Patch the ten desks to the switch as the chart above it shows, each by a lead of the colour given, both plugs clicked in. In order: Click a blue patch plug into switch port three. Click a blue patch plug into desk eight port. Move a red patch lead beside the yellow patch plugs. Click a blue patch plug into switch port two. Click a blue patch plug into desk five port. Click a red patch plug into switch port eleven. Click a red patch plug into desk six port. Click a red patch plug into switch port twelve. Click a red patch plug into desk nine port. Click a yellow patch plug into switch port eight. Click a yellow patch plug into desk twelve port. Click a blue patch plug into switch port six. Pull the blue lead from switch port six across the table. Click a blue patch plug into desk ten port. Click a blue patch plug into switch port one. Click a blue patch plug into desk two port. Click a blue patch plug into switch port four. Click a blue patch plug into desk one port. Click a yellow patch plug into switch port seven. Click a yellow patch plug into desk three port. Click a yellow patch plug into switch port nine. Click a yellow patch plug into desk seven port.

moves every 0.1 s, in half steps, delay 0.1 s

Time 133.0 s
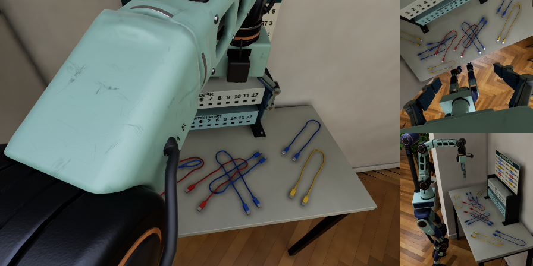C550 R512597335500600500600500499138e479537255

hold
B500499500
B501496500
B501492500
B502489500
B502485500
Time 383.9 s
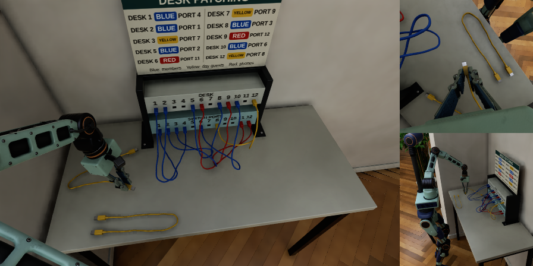C550 R442686341519598496479500402013e412568273

R606490471500472506500
R607490475500472506500
R607490480500474506500
R610488483500472506500e580456523
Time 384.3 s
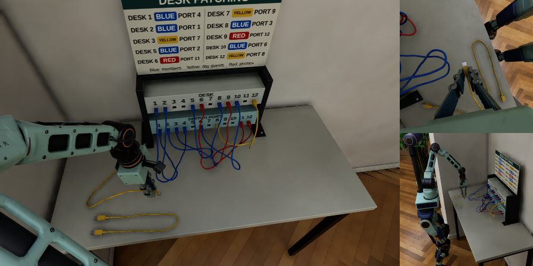C550 R466684335513599500500500400013e429555277

R610484485500472506500
R609480485499470504500
R609476487499468504500
R605472489499468504500
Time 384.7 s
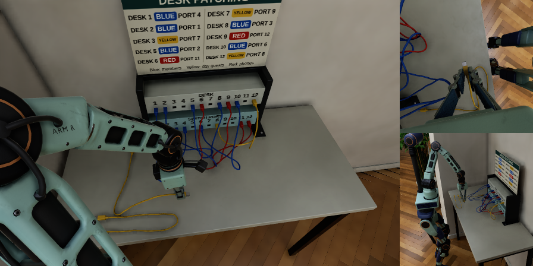C550 R490680332508600502523500403013e450546281

R603468489499468502500
R602464492498468501500
R603458494496466501500
R601454496497464503500
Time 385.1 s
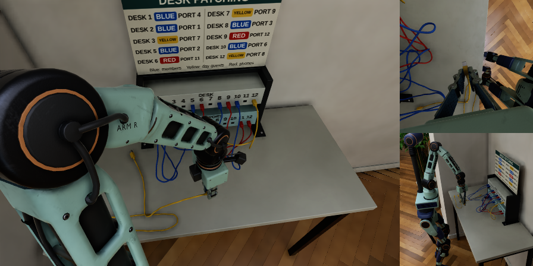C550 R512672330504600502547500412013e465542281

R599452497499464502500e541498510
R596448500498462501500e535500512
R592446501498462499500e536502514
R592444501498462499500e536506516
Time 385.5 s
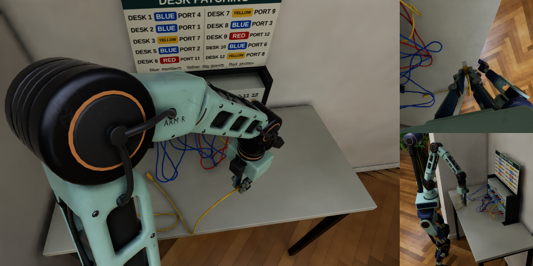C550 R531662330501600502568500426013e473542282

R590442501498462501500
R589442502498462501500
R583444506500462500500
R574446515499462498500
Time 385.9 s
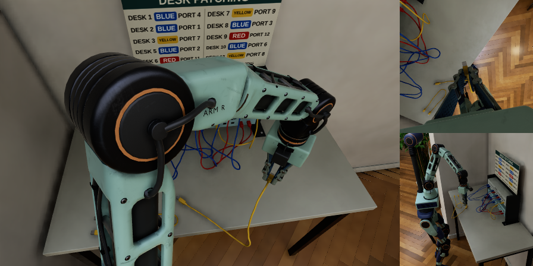C550 R551649330500600501586500449013e481544286

R563448522501462498500
R544454535503462497500
R525460549508462498500
R495472564511466496500
